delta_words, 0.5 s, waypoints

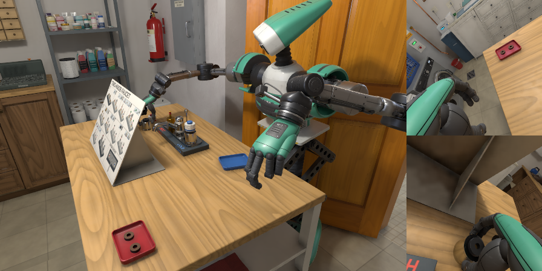R -298 481 1190, 0 100 -1, -96 0 -26, 45, tips 15 17 124, 24 76 125, 6 77 125, -10 40 66, -21 39 59. L 128 348 501, 0 100 0, 75 0 66, 40, tips 14 -19 124, 24 -74 125, 7 -74 125, -10 -40 66, -21 -39 59. Base. Camera 519, -1 43 90, 100 3 0

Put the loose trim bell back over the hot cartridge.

R right 2 up 17 tipaway 0 close 17t501515498i499492499m500492499r500500494l501500495 L tipaway 0t500500500i500500500m500500500r500500499l500500500 B500500500
